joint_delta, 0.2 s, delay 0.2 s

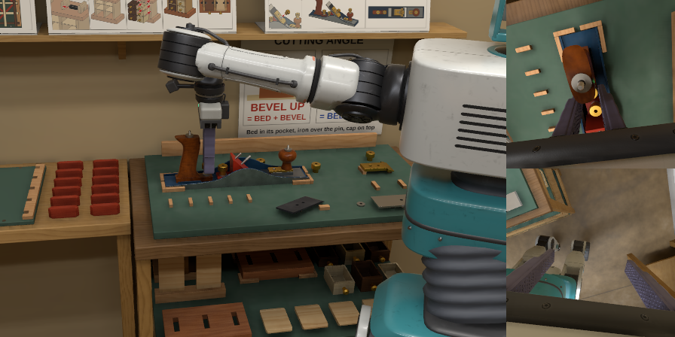R joints 122 55 -80 130 -51 104 -98, 269 -200 302, 0 0 -100, 0 -100 0, 128. L joints 53 105 -70 97 97 -73 106, 289 599 64, 0 0 -100, 92 39 0, 28. Torso joints 362. Base. Camera -977 162 682, 88 23 -42, 27 -96 4

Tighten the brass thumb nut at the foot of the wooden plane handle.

L516492491491496491779489 B500500500
